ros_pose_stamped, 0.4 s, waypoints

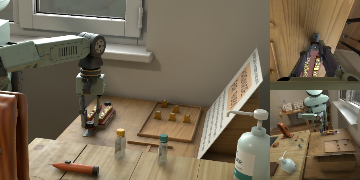R 512 -56 44, 0 0 -100, -100 6 0, 24. Base. Camera 635 -1395 585, 1 95 -31, 100 0 4
pose: {position: {x: 0.5120, y: -0.0564, z: 0.0443}, orientation: {x: -0.685, y: 0.728, z: 0.002, w: 0.002}}
gripper: {position: 0.0239}
base: {forward: 0.0000, left: 0.0000, turn_left: 0.000}

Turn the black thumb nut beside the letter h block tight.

pose: {position: {x: 0.5114, y: -0.0572, z: 0.0443}, orientation: {x: -0.685, y: 0.729, z: 0.002, w: 0.002}}
gripper: {position: 0.0389}
base: {forward: 0.0000, left: 0.0001, turn_left: 0.000}
